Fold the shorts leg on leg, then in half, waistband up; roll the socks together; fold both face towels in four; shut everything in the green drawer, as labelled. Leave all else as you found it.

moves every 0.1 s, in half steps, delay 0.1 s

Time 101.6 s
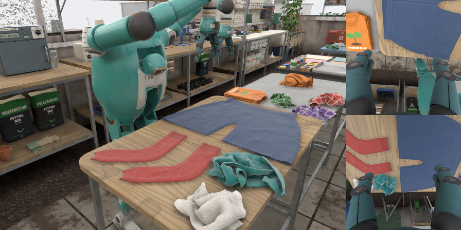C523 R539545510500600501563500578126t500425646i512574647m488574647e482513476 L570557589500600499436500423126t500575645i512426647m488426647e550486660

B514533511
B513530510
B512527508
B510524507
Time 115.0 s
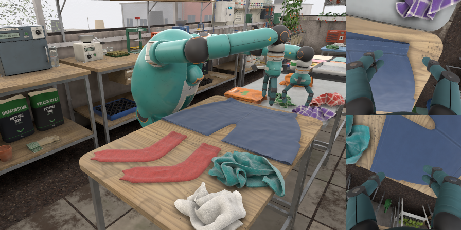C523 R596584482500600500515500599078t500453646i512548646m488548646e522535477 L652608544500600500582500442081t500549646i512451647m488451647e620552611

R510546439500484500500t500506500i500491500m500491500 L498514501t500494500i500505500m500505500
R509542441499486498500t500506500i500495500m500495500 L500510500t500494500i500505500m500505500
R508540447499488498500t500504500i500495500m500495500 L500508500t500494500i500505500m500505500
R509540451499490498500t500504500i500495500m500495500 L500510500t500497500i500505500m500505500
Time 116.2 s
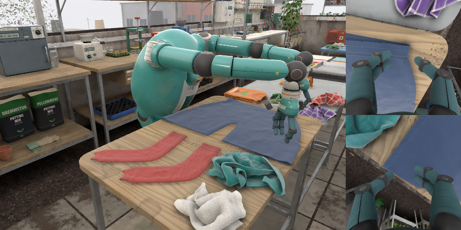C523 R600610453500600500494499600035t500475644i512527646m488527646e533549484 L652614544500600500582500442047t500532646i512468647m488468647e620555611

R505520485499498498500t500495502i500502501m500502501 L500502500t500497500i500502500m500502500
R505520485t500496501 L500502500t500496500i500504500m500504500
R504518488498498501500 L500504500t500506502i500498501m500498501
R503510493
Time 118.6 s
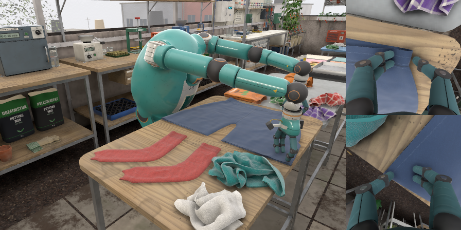C523 R601624448500600500491500600040t500471645i512528647m488528647e546557497 L652625543500600500582500442039t500529646i512472646m488472646e618561610

R502502499e461498454 Li500499501
R496506501502500496500e458500454 L500508500
R498506501503500493500
R502504499500502493500 L500510500
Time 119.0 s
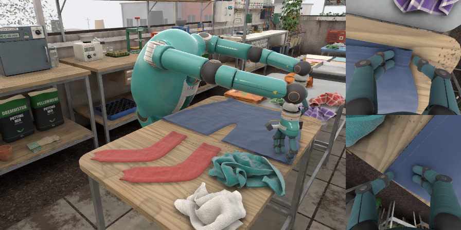C523 R601625448503600500491500600040t500471645i512528647m488528647e537557488 L652625543500600500582500442040t500529646i512472647m488472646e618560610

R501506502500500493500
R501504502 Lm500499501
R500504500501500497500
hold
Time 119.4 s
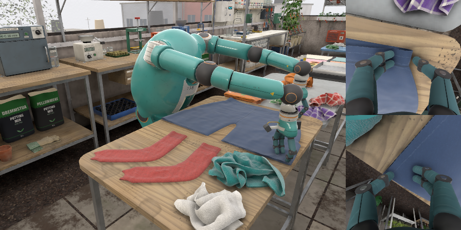C523 R601626449507600500492500600040t500471645i512527646m488528647e533557484 L652625543500600500582500442039t500529646i512472647m488472646e618560610

hold
Li500498501m500498501
hold
Lt500499500i500500501m500500501
R501504502t500506499i500496500m500495499 L499508498501500502500t500496499i500503500m500503500
R502504503t500513497i500491498m500490498 L497508499503500505500t500497500
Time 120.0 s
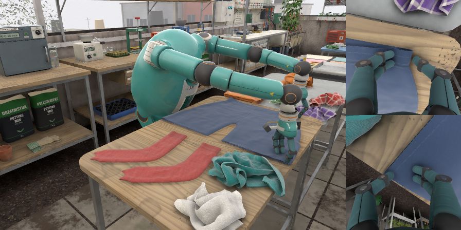C523 R601626449507600500492500600038t500472645i512527646m488527646e533557484 L652625543499600501582501442038t500528645i512473647m488473647e618560609

R502504503t500522493i500484496m500483496 L497506499504500507500t500495499i500504499m500504499
R501504502t500523491i500481494m500481494 L498506501503500505500t500487497i500510498m500510498
R499502503i500484496m500485496 L497506502503500505500t500478492i500517495m500516495
Rt500506499i500492499m500493499 L497506502504500507500t500477490i500519494m500519494
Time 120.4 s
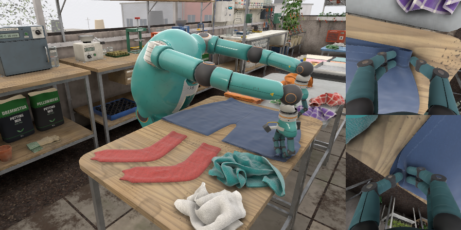C523 R601626450507600500492500600000t500494638i512511642m488510642e532557483 L651625544494600504582507443017t500516643i512481645m488481645e616560606

R499500503t500499503i500498501m500498501 L498504501t500483493i500516495m500516495
R501500504t500498503i500500501m500500501 L497502502t500493498i500509498m500509498
R501500504t500496503i500502501m500502501 Lt500497501i500505500m500504500
R501500504t500493503i500504502m500504502 L498502504t500498501i500504500
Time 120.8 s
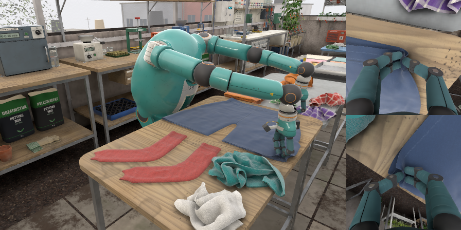C523 R601626451507600500492500600002t500491642i512510643m488510644e531557483 L651625544493600505581509442000t500507640i512490643m488490643e615560605

R499502506t500492504i500506503m500506503 L495502503m500503500
R499502506 L495502503t500497500i500505499m500504500
Rt500502500i500500501m500499500 L497502502t500496499
R501504504t500510496i500494498m500492497 L497502502t500494498i500506498m500506498
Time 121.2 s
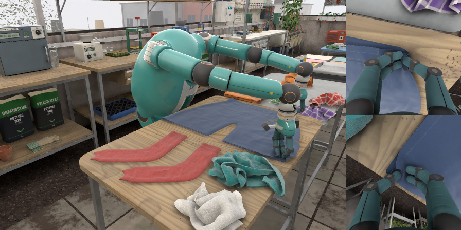C523 R601626452507600500492500600011t500486645i512513646m488515646e530557482 L650625545493600505581509443000t500507642i512491644m488491644e616560607

R499504506t500518492i500487495m500485494 L497502502t500490496i500509497m500509497
R499502506t500520490i500485493m500484493 L495502503t500488495i500511496m500510496
Ri500486494m500486494 Lt500485492i500514494m500513494
R501500502t500516491 Lt500484491m500513494
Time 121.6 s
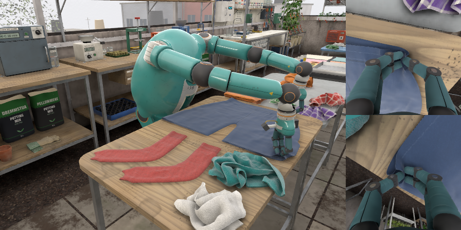C523 R601626453507600500492500600000t500493642i512509644m488509644e530557482 L649625545493600505581509443000t500507642i512492645m488492644e617561608

R501500502 Lt500485492
Rt500517491i500486494 Lt500484491i500514493m500514494
Rm500486494
Lt500484491
Ri500485494 Li500514494
R500502500m500485493 Lt500483491
Rt500518490
Ri500485493
L498504501i500514493m500514493
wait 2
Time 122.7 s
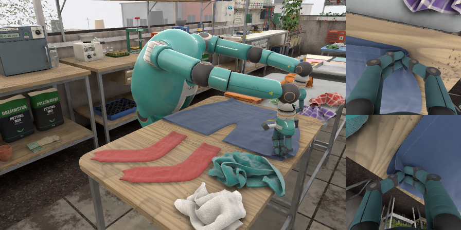C523 R601626453507600500492500600000t500493643i512509645m488508645e530557482 L649625545493600505581509443000t500506642i512493645m488492644e617561608

hold
R498496501 L500500500
R498490501500498500500 L498498501
R498484501500496500500 L498496501
R498480504500496500500 L499494503499502498500m500515493
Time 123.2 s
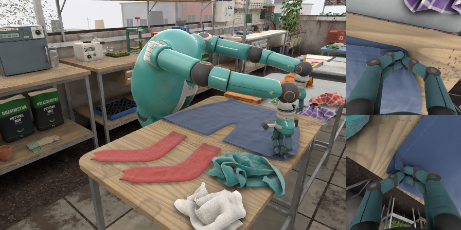C523 R601625453507600500491500600000t500493643i512509645m488508645e529556481 L649625546493600505581509442000t500506642i512493645m488492645e618560609

R496480505500496500500 L499490503i500515493
R496478505500496500500 L498490501
R494476506501494502500 L497488499
R493472507499494503500 L498488501499500498500
